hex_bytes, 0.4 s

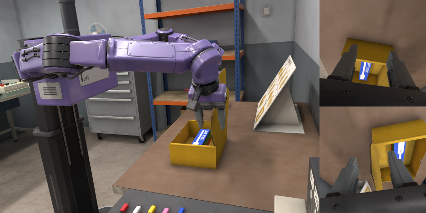R 126 268 725, 14 93 35, -93 0 37, 52. L 195 307 1110, -15 92 -36, 93 0 -37, 52. Base. Camera 443, -3 27 96, 100 9 0

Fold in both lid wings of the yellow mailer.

800800800800800800733664AC67A17EF6F3813719800800800
